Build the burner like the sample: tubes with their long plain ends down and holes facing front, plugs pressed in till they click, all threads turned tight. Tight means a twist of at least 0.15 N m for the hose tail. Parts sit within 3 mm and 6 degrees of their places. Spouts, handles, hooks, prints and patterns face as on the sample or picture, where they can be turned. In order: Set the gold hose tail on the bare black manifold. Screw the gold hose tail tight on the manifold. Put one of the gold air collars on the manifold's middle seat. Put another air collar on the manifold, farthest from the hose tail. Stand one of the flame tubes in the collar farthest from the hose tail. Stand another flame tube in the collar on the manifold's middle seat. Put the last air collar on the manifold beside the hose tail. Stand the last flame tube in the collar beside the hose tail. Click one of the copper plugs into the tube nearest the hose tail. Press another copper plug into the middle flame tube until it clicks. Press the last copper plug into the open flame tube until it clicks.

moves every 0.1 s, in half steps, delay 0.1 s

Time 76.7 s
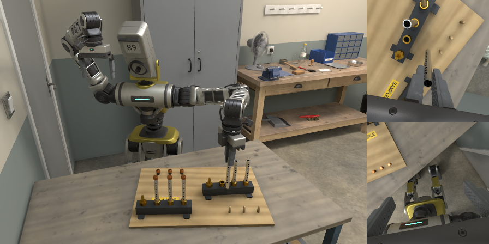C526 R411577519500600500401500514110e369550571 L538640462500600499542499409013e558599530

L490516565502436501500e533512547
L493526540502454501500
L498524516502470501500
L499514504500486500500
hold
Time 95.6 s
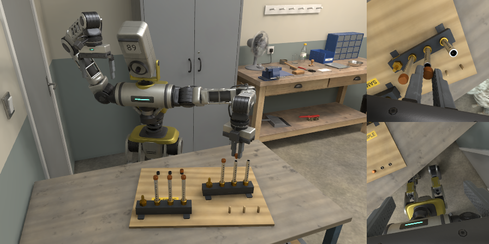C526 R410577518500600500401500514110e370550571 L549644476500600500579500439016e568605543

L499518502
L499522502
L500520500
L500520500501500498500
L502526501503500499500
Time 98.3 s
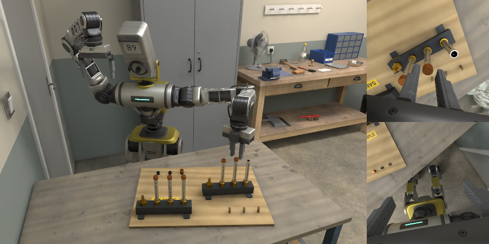C526 R411577518500600500401500514110e370550571 L549644476501600501579500439025e568604544

L500500500500500500500
hold
L500502500
L500508500
L500516500
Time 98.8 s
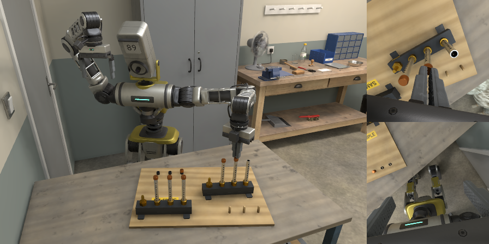C526 R410577518500600500401500514110e370550571 L549644476501600501579500439005e568604544

L500524500
L500528500
L502534501
L504540501
L506544500
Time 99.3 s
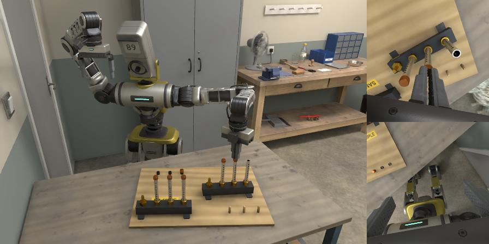C526 R410576519500600500401500514110e369550571 L548646476501600499579498439005e568605544

hold
L506538502
L506538502
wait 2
L506524502
L506510502
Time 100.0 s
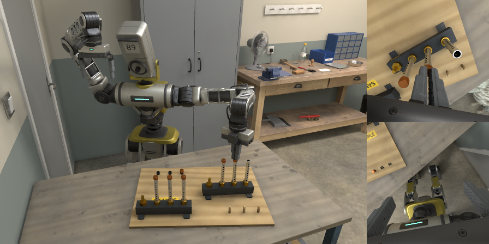C526 R410577519500600500401500514110e369550571 L548647476501600499579498439005e569605544

L504494500
L501480503
L490478509
L479490520
L461510534
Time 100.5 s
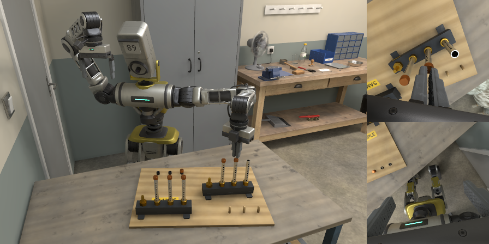C526 R410576519500600500401500514110e370550571 L548644477501600501579499439005e568605544

L442524550500500500525
L429536560
L423542564
L420548563
L417552560e504502506
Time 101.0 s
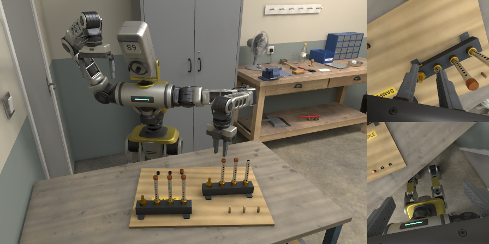C526 R410576519500600500401500514110e370550571 L532650490502600500579499439030e571609549

L416556555501500503500
L416558551
L416564544
L416564538499500502500
L423564528e467480442
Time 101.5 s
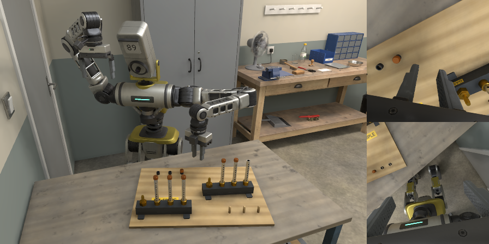C526 R411577519500600500401500514110e370550571 L510665504501600501579500439030e569608545

L431560518
L450546508
L469530503
L486514499
L496504499
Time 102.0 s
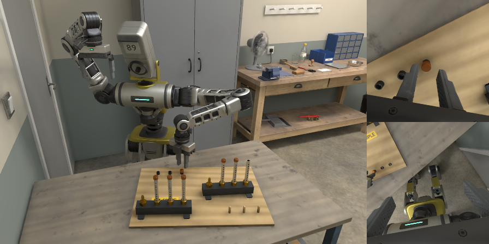C526 R410577518500600500401500514110e370550571 L495679509501600500579500439030e561605531

hold
hold
L501518498500502500500
L501534498
L501534498
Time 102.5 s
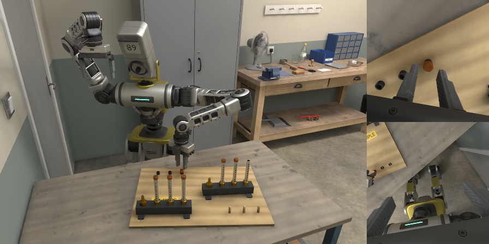C526 R411577519500600500401500514110e370550571 L494680509500600500579500438030e560606530

L501522498
L500510500497500501500
hold
L502500501500500500500
L500500500500500500470
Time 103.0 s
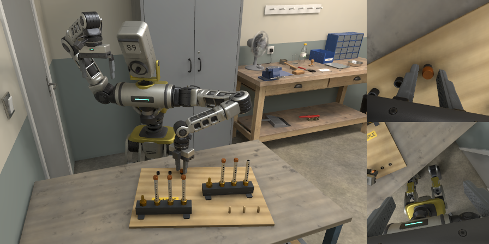C526 R411577518500600500401500514110e370550571 L494686508500600499579500438030e560608529

L500500500
hold
hold
hold
hold
L500486500
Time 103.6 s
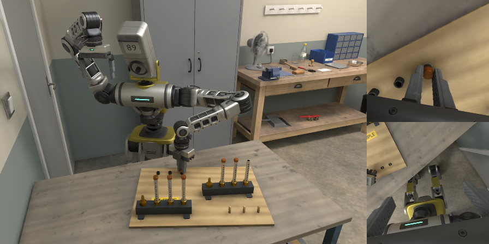C526 R410577518500600500401500514110e370550571 L494686508500600499579500438016e560608529

L503468499
L513450494
L527436487
L546428477
L561426470e531496553
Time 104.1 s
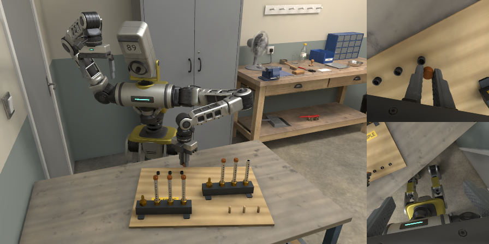C526 R410577518500600500401500514110e370550571 L498674507500600499579500438016e563606534

L571430468
L576436465
L579440462
L580442460
L582446461
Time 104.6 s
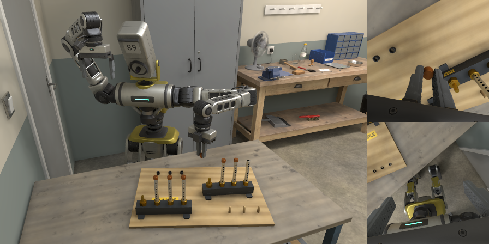C526 R411577518500600500401500514110e370550571 L518656497499600499579500438016e570608546

L584450460
L587456459
L588460457
L590468458
L590478456e496486494
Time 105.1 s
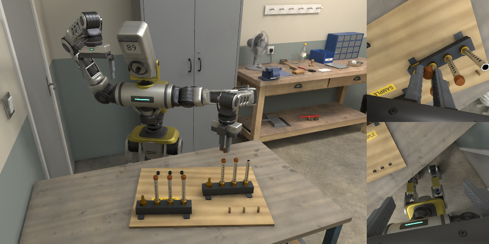C526 R411577518500600500401500514110e370550571 L541644487499600500579500438016e571609550

L588492457
L577502462
L556512472
L533514483
L514510492
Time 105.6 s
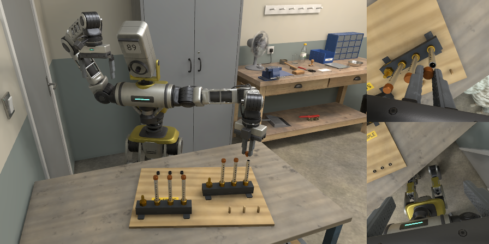C526 R411577518500600500401500514110e369550571 L560643478499600500579500438016e570607547

hold
hold
L500500500
L500502500
L500508500
L498518499
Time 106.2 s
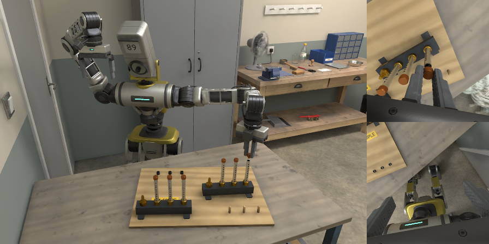C526 R410577518500600500401500514110e369550571 L561644477500600499579500438016e570607547

L499520497
L500520500
L500520500502500501500
L502524501
L504530501
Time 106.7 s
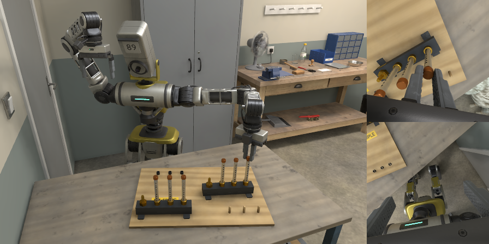C526 R410577519500600500401500514110e369550571 L561648477500600499578500438016e570608547

L506532502504500501500
L506534502
L506536502
L507536503
L507534503
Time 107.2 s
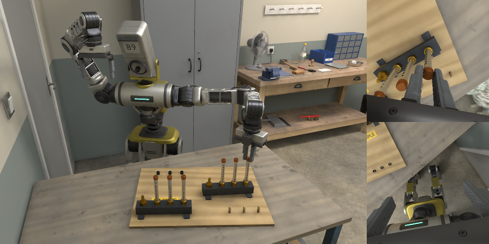C526 R410577519500600500401500514110e369550571 L561649477499600499578500438016e570608547

hold
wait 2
L502518501
L500510500500498500500
L500500500
L500494500
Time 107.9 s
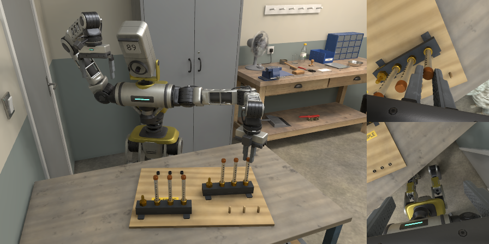C526 R410577519500600500401500514110e369550571 L561649477500600499579500438016e571608547

L500492500500500500500
hold
hold
hold
L500504500
L500508500500500500514
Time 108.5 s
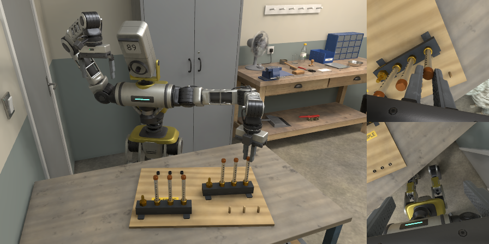C526 R411577518500600500401500514110e369550571 L561648477500600499579500438016e571608547

hold
hold
L500502500
L500500500
L499490502
L497474507
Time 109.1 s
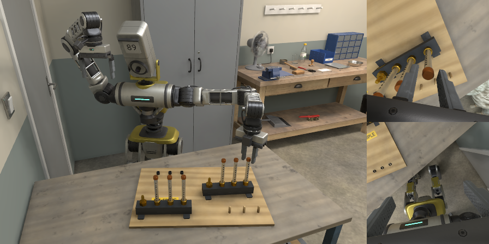C526 R410577518500600500401500514110e369550571 L561649477500600499579500438030e571609547

L488454519
L479440532500500500530
L472438545
L470444550
L478464541
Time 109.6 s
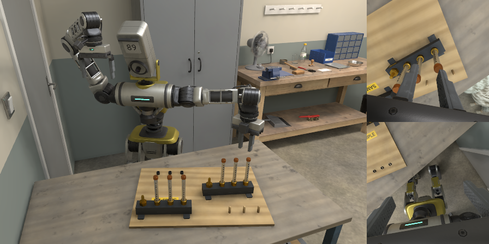C526 R410577518500600500401500514110e369550571 L557637483499600499579500438030e572608550

L485482526
L493494512
L497498503
hold
L500502500
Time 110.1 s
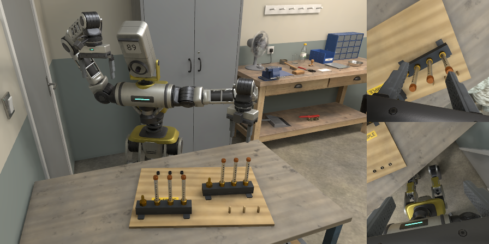C526 R410577518500600500401500514110e369550571 L553632490500600499579500438060e572609552

hold
hold
hold
hold
hold
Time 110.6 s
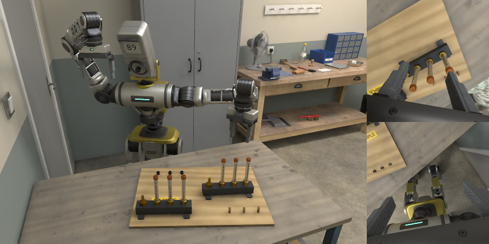C526 R411577518500600500401500514110e369550571 L553632490499600499579500438060e572609552

hold
hold
hold
hold
hold
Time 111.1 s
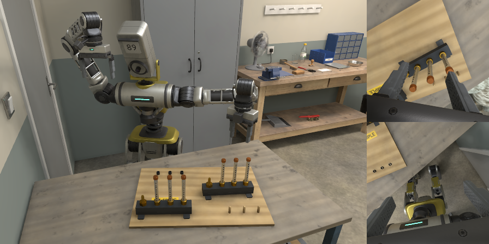C526 R410577518500600500401500514110e369550571 L553632490499600499579500438060e572609552

done
